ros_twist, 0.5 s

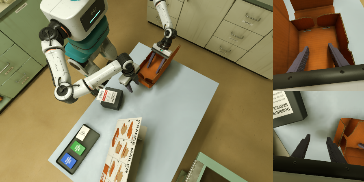R 489 -194 98, 16 -2 -99, 14 99 0, 54. L 526 15 22, -9 -61 -79, -99 14 0, 64. Base. Camera 681 -493 955, -18 31 -93, 88 47 -1

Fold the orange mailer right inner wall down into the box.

right_twist: {linear: {x: 0.000, y: 0.000, z: 0.000}, angular: {x: 0.00, y: 0.00, z: 0.00}}
right_gripper: {position: 0.054}
left_twist: {linear: {x: 0.000, y: 0.000, z: -0.047}, angular: {x: 0.00, y: 0.00, z: 0.00}}
left_gripper: {position: 0.064}
cmd_vel: {linear: {x: 0.000, y: 0.000}, angular: {z: 0.000}}
